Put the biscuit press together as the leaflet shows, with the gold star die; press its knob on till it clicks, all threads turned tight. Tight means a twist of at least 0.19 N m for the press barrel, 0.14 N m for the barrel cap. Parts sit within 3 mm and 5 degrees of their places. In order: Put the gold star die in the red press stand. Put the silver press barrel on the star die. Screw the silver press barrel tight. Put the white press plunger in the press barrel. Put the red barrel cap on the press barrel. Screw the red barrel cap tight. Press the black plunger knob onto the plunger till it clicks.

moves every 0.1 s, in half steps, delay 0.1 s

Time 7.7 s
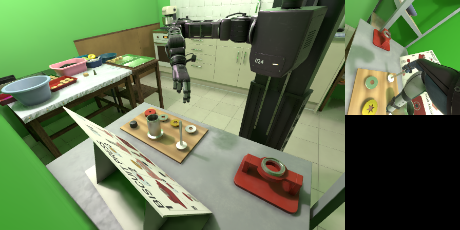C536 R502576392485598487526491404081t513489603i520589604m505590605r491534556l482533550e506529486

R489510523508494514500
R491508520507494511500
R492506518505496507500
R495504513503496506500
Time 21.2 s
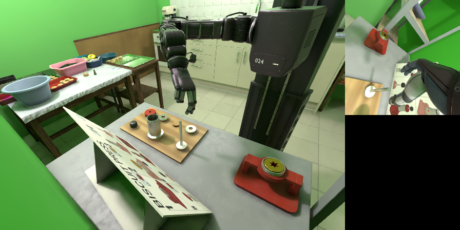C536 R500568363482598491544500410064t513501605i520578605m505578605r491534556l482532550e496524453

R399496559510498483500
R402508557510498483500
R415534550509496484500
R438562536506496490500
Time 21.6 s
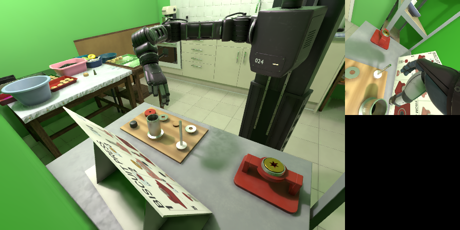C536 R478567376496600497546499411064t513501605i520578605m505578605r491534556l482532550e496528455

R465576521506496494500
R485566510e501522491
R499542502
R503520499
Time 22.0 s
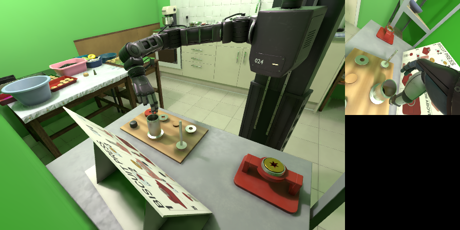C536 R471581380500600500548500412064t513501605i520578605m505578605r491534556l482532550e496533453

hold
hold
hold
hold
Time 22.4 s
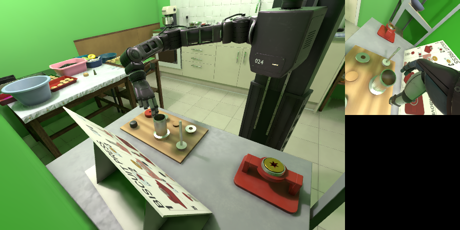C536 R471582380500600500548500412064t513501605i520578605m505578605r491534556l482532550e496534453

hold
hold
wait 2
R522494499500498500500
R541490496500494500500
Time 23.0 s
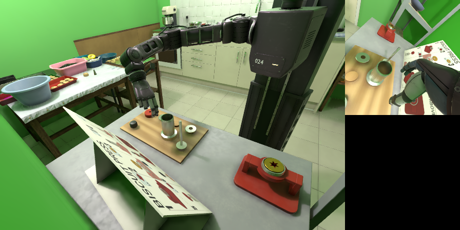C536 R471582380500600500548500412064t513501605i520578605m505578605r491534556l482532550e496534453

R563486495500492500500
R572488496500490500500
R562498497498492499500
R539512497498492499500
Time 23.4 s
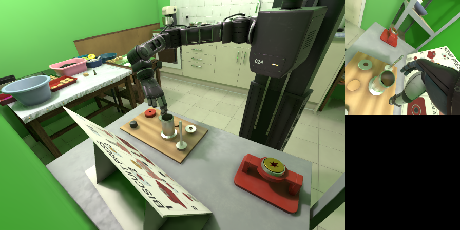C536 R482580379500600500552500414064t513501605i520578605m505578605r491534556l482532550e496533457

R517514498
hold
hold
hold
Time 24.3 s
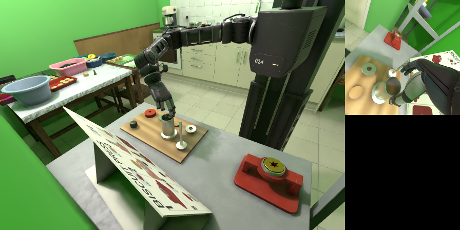C536 R486585379500600500555499416064t513501605i520578605m505578605r491534556l482532550e496535458

R503546499
R502538501e500510496
R502522501
hold
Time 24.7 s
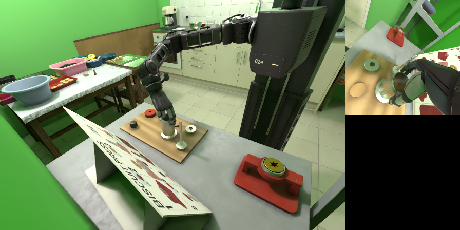C536 R486595379500600500555500416064t513501605i520578605m505578605r491534556l482532550e497539457

hold
Rt500504500i500496500m500495500
hold
Rt500504500i500496500m500495500
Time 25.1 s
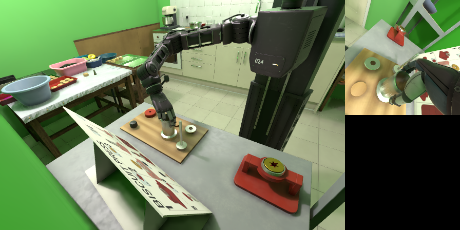C536 R486595379500600500555500416058t513503605i520575605m505574605r491534556l482532550e497539457

Rt500504500i500496500m500495500
Rt500504500i500496500m500495500
Rt500504500i500495500m500495500
Rt500504500i500495500m500500499
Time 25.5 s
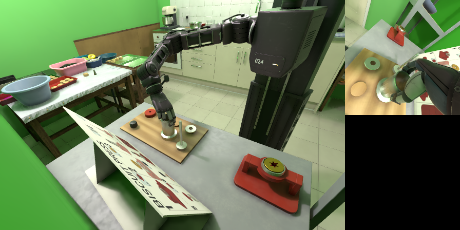C536 R486595379500600500555500416050t513508605i520570605m505570606r491534556l482532550e497539457

Rt500504500i500495500m500501500
Rt500503500i500499500m500497500
Rt500511499i499495499m500493499r500500498l501501498
Rt501519497i499491499m500489498
Rt501521497i499489499r500500497
Rt502522496i499488498m500488497l500500498
Rr500500498
Rr500500498l500500498
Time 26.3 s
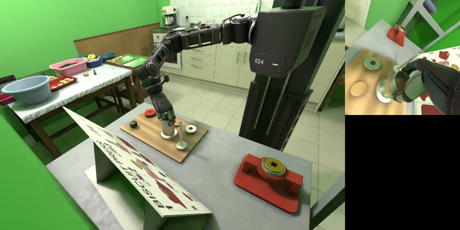C536 R486595379500600500555500416045t513510605i520568605m505568605r491534552l482533547e497539457

Ri499488499r500500498l501500498
hold
Rr500500498l500501498
R503488499
R503466499500498500500
R503436499500496500500r500501498l500501498
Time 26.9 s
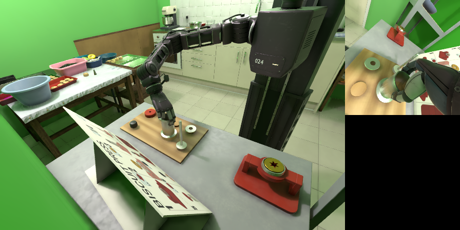C536 R486593379500600500555500417045t513510605i520568605m505568605r492533549l482534544e497538457

R504406500500494500500
R505390499500492500500
R507380495500492500500
R516384488500490500500t501522496r500501499
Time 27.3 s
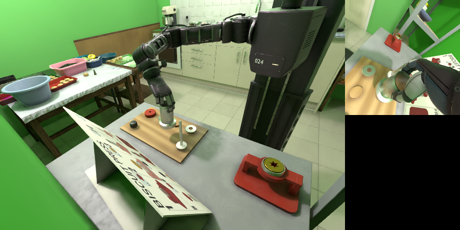C536 R487577379500600500558500419045t513510605i520568605m505568605r492534548l482535543e496533457

R527384481500490500500e499430481
R545396471500488500500e502420476
R561404459500488500500e505426468
R576426449500488500500e505450459
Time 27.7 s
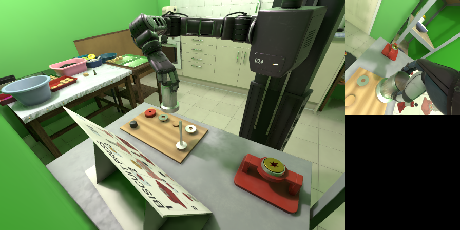C536 R494553374500600500565500424045t513510605i520568605m505568605r492535547l482535543e496517452

R585446441500490500500e505464452
R593466436500490500500e504476445
R595484432500490500500e507478437
R597496432500490500500e509484436
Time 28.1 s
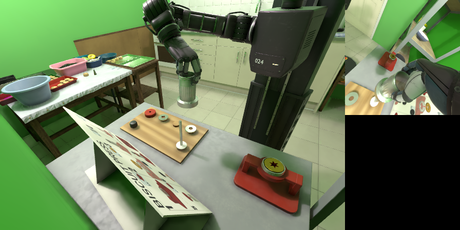C536 R509546363499600500570500428045t513510605i520568605m505568605r492535547l482535543e497512444

R597504432498492499500e511488433
R599506433498492499500e514498425
R597508432498492499500
R597508432500492500500
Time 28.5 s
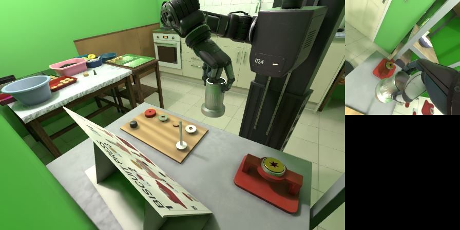C536 R530547348500600500574500433045t513510605i520568605m505568605r492535547l482535543e500510427

R597508432500492500500
R599506433498492499500e538492415
R599508433498492499500e544492417
R596516433498492499500e548498417
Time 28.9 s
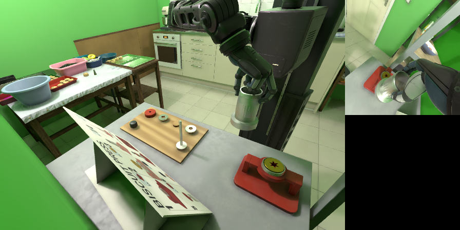C536 R546549337500600500577500437045t513510605i520568605m505568605r492535547l482535543e505509414

R593530436500490500500
R577550447500490500500
R557572461499490502500
R534580478497492501500
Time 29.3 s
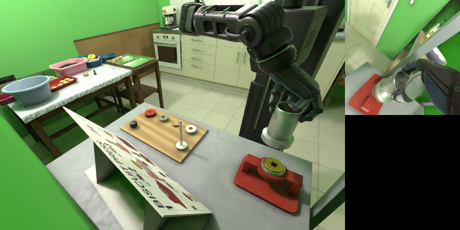C536 R564558324500600501582501443045t513510605i520568605m505568605r492535547l482535543e516514396

R515566490e505536487
R503542499498498499500e500520496
hold
hold
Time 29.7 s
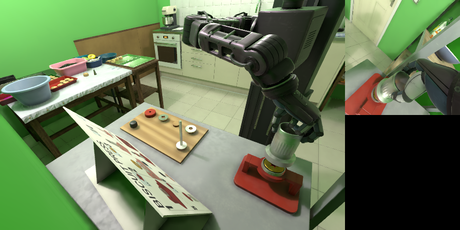C536 R565568323500600500583500445045t513510605i520568605m505568605r492535547l482535543e517519394

hold
hold
hold
hold
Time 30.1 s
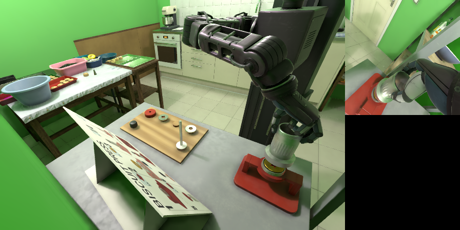C536 R565568323500600500583500445045t513510605i520568605m505568605r492535547l482535543e517519394

hold
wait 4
R503500502
hold
hold
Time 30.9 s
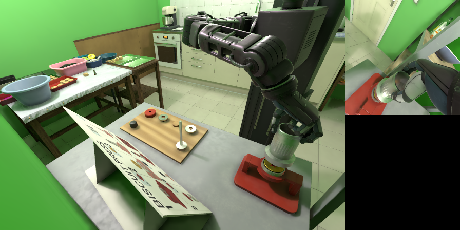C536 R565568323500600500583500445045t513510605i520568605m505568605r492535547l482535543e517519394

R502498501
hold
hold
R502514501
R502530501502500501500
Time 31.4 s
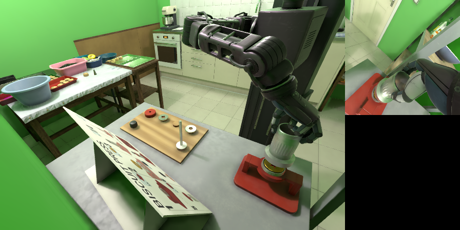C536 R565568323500600500583500445045t513510605i520568605m505568605r492535547l482535543e517519394

R502538501
R500534500503500499500
R502526501
R502520501
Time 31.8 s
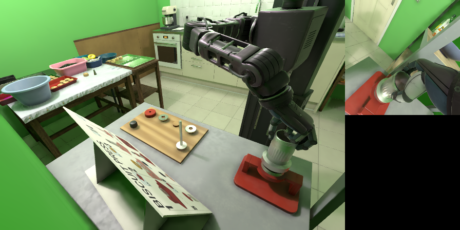C536 R565576323501600501583500445045t513510605i520568605m505568605r492535547l482535543e517524393

R503514502497500501500
R503512502496500502500
hold
R502502501
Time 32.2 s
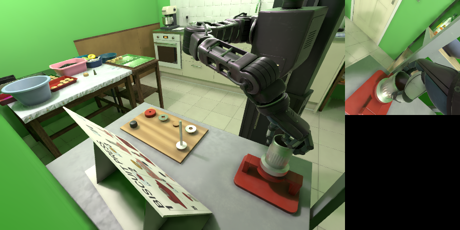C536 R565579323500600500583500445045t513510605i520568605m505568605r492535547l482535543e517526393

hold
hold
R502500501500522500500
R502500501500546500500t501519497i499489499m500490499r500501500e498450508
R502500501500562500500t501518497i499490499e508414507
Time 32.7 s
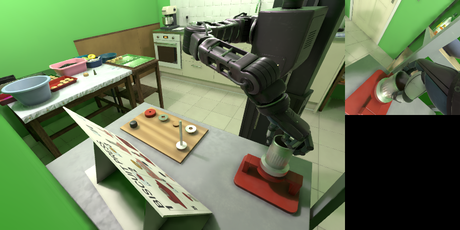C536 R565579323500600500578500438045t513510605i520568605m505568605r492535547l482535543e516522394

R501500503500566500500m500491499
R501500503500568500500t502517498i499491499e534408494
R501502503502572501500e525450493
R501502503502572501500t502516498e506502494
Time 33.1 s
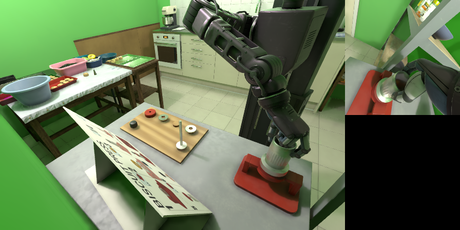C536 R565579323500600500544500410045t512510604i521568606m505568606r492536547l482535543e521505394

R501502503500574500500e490546494
R499502502498586499500e490576485
R500500500499600502500e506600469
R499500502499610502500
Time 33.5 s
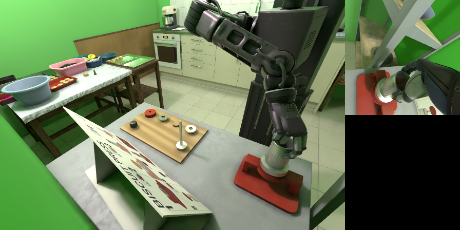C536 R565579323500600500492500400045t513510605i521568605m505568606r492536547l482535543e520517391

R501500503502612501500e563502447
R501500503502600501500e583438449
R502500501501582503500t501513498i498492499m500492498e587422458
R501500503499552502500t500506500i499497500m500497500e561450475
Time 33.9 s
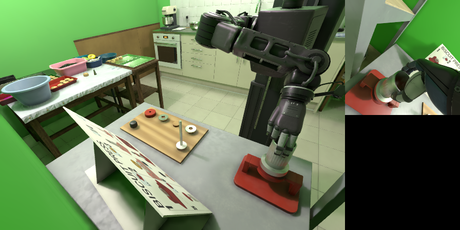C536 R565579323500600500430500428045t513510605i521568605m505568606r492536547l482535543e534512382

R501500503500524500500t500499500i500501500m500501500
Rt500498500i501503500m500503500
R499500502500498500500t500496500i500505500m500505500
R502500501500482500500t500494500i500507500m500507500r500500502l500499503
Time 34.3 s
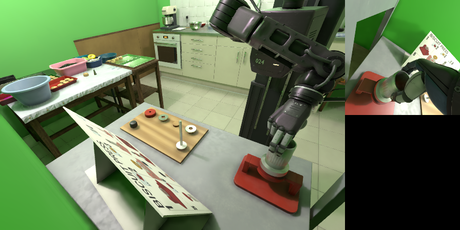C536 R565579323500600500419500441050t514508605i521570605m506570606r492536547l482535543e537510380

R502500501500460500500t499495500i499504500m500505500r500499503e459520518
R502500501500432500500t499498500r500497504l500498505e431552532
R500500500501412498500r500498505l500500503e410586547
R500500500500400500500r500500503e415590555
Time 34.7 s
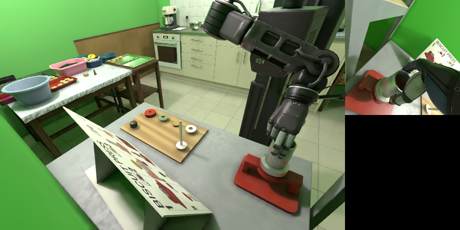C536 R565579323500600500442500418060t513503605i520575605m506575606r492534551l482533547e526518386

R500500500498396499500r500500503l501500501e431570555
R502500501498394499500l500500501e446542550
R503498499498398499500t500503500i500497500m500497500r500500502l501499502
R503498499498408499500t500504500i500496500m500495500
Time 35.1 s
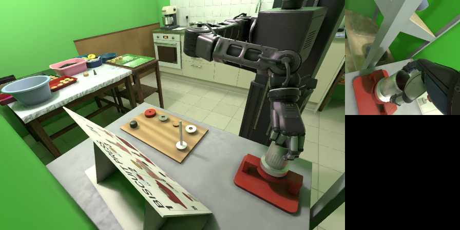C536 R565579323499600501499501400059t513503605i520575605m506576606r492534554l482534548e516527393

R503498499498424499500t500504500i500496500
R501498498499452497500t500504500i500496500m500495500
R503500499501476498500t500504500i500495500m500494500
Rt500504500m500494499
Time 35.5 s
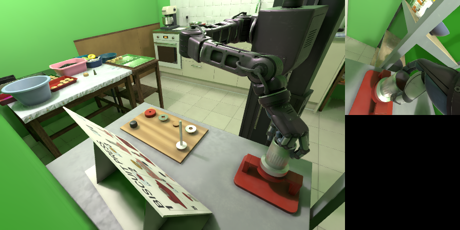C536 R565579323500600500549500413051t513507605i520571605m505571606r492534555l482533550e514528397

Rt500499500i500500499m500499499
R502500501499502502500t500505500i500498500m500497499
Rt501512499i500495500m500494499r500500498l500500498
Rt501516498i499493500m500492499
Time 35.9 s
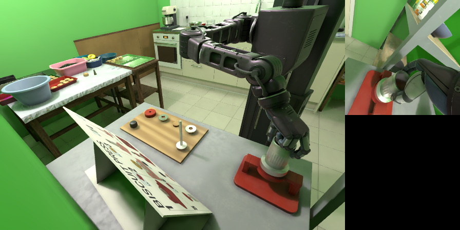C536 R565579323500600500551500414049t513508605i520570605m505569605r492534555l482533550e514529397

Rr500500497
Rt500516498i499491499m500490498l501500498
R502498501500508500500t500515498r500500498
R502498501500528500500r500500498l501500498
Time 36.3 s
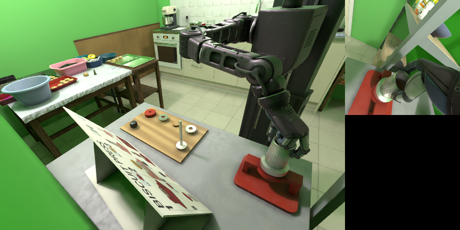C536 R565579323500600500549500413046t513510605i520569605m505569605r492534552l483533547e514529397

R502500501500554500500r500500498l500500498
R502500501502578501500
R502500501500594500500t502515498i499492499r500500498l500500498
R502500501500604500500
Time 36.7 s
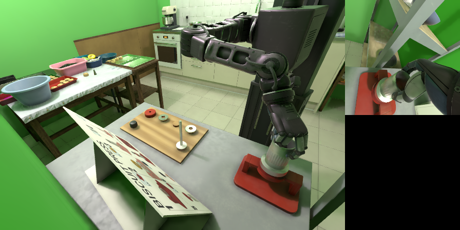C536 R565579323500600501514501401046t512510605i520569605m506569605r492534550l482533545e515527396

R502500501500606500500e548494454
R502500501500606500500r500501499l500501499e567448444
R501500503501598503500e586404444
R501498503501586503500e590398453
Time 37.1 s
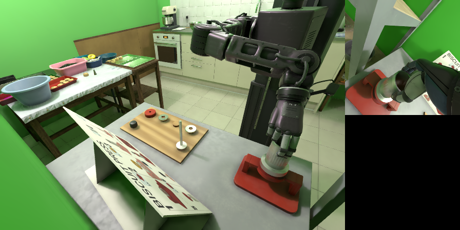C536 R565579323500600500440500420046t513510605i520568605m506568605r492534548l482534543e528519384

R501498503500562500500t500510499i499496500m500495499e574430469
R501498503500536500500t500502500i500499500m500499500
Rt500498500i500502500m500502500r500499500l500499500
Rt500496500i500504500m500504500
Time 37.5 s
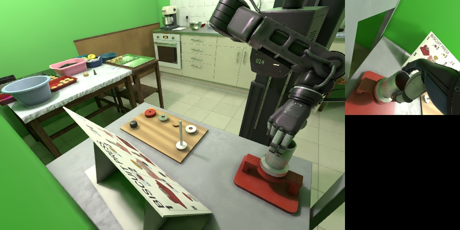C536 R565579323500600500419500441048t513509605i521569605m506569605r492534548l482534543e537510380

R500500500500490500500t500494500i500506500m500506500r500500501l500500501
R502500501500470500500r500500502l500500503e471510513
R502500501500446500500i500503500r499501504e444536525
R502500501501422498500t500499500r500500504l500499504e416570541
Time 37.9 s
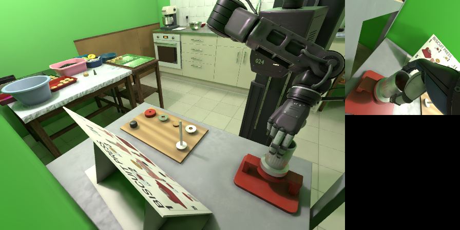C536 R565579323499600500431500427059t513503605i520575605m506575605r492534550l482533546e532512383

R500500500499406497500r500500502e413588551
R500500500498398499500m499500500r500500502l500500503e420582558
R500500500498396499500e439560553
R503500499500394500500r500500502
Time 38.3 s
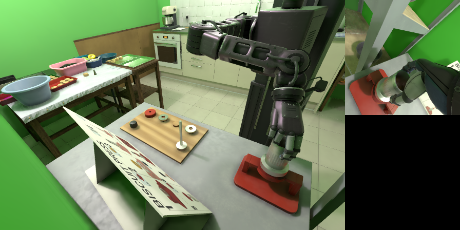C536 R565579323500600501490501401060t513503605i520575605m505575605r492534553l482533549e518527392

R503500499498400499500t500505500i500495500m500495500r500500502l501500501
R503498499498418499500
R503498499498440499500i500495500m500495500
R503498499500464500500t499504500i500495500m500495500
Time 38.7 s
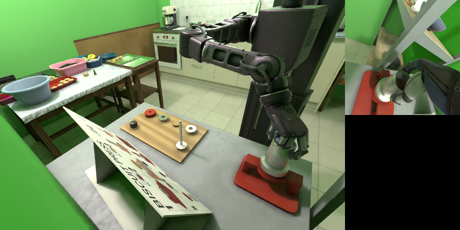C536 R565579323499600500542500409052t513507605i520571605m505571605r492534555l482533550e514528396

Rt499504500i499500500m500495500
R502500501501498498500t500504500m501500500
R503500502t500501500i500499500m500499500
Rt501507500i500495500m500496499r500500499l500500499
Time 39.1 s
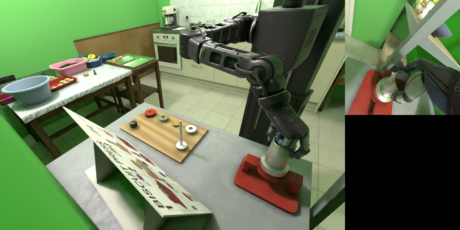C536 R565579323500600500551500414049t513509605i520571605m505570606r492534555l483533550e514529397

Rt501512499i500492500m500492498r500500497l500500498
Rt501515498i499491499m500491498
Rt501515498m500491498l501500498
R502498501499502502500t501515498i499492499r500500498l501500498
R502498501499518502500m500491498r500500498
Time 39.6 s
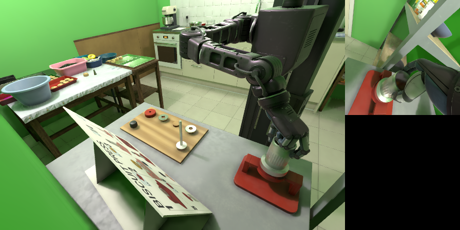C536 R565579323500600500550500413046t513511605i520569605m505569605r492534552l483533547e514529397

R502500501500540500500r500500498l500500498
R502500501500566500500
R502500501500588500500r500500498l500500498
R502500501500600500500
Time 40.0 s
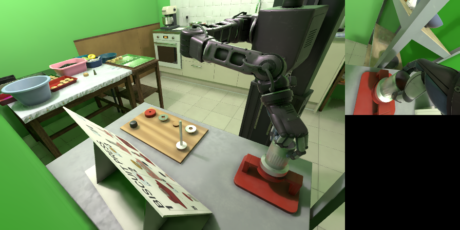C536 R565579323500600501513501401045t512511605i520569605m505569605r492534550l483533545e515527395

R502500501500606500500e540500459
R502500501500606500500t502515498r499501498l500501499e559472446
R502500501501604503500e577420443
R502500501501592503500e588400447
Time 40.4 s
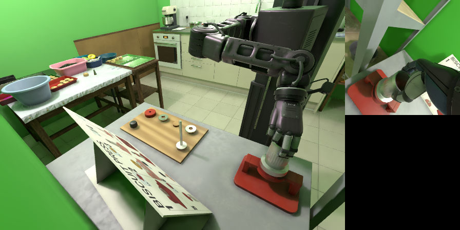C536 R565579323501600500446501416045t513511605i520569605m505568605r492535548l482534544e525522386

R501498503501576503500t501513498i499493499m500493499r500501499e586410460
R501498503499550502500t500505500i500497500m500497500e560446477
R499498502500522500500t500499500i500501500m500501500r500500501
Rt500497500i500503500m500503500r500499501
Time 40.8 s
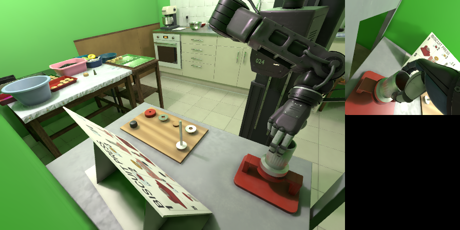C536 R565579323500600500420500440047t512510605i521569605m505569605r492535547l482534544e537510381

R499500502500498500500t500496500i500505500m500505500
R502500501500482500500t500494500i499506500m500506500r500499502l500500501
R503500499500460500500i500504500m500504500r500499503l501498502e460524516
R503498499500432500500t500497500l500499504e428556532
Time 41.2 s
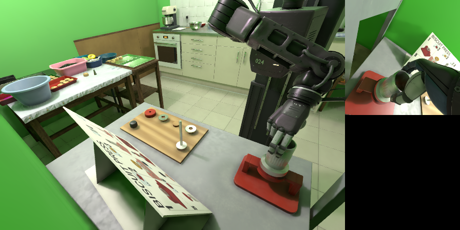C536 R565579323500600500424500435057t512505605i520575605m505574605r492534549l482534544e537510381

R502500501500412500500e410584547
R499500502500400500500t500501500r500501503e414588556
R499500502500396500500r500501503l500500501e431570555
R502500501498396499500l500500501
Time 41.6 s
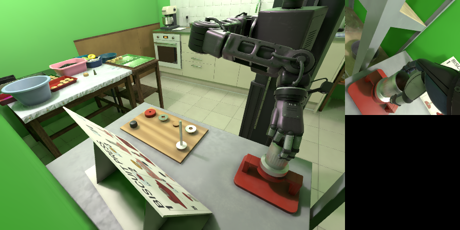C536 R565579323499600501482501402059t512503605i520576605m505575605r492534553l482533548e519526391

R503500499498398499500t500503500i499496500m501496500r500500502l500500502
R503498499498408499500t500504500i499494500m501495500
R502498497499424497500t500504500
R504498498499452497500t500504500i500494500m500495500
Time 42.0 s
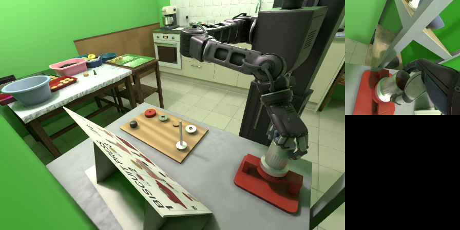C536 R565579323499600500537500407053t513506605i520571605m506572605r492534555l482533550e514527396

R503500499t500504500i501500500m500495500
Rt500504500i500501500m500495500
Rt500502500i500498500m500499500
Rt500508499i500495500m500496499r500500499l501500499
Rt501513499i500492500m500493499r500500497l501500498
